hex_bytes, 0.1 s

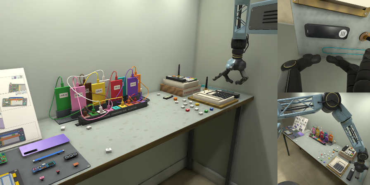R 643 334 1326, 10 98 17, -71 -5 71, 14, tips 0 -20 158, 30 125 157, 0 17 160, -30 125 157. Base. Camera 1231, 0 29 96, 100 0 0

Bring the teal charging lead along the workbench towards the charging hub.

800800800800800800E7E800800800800800800800800800800800800800800800
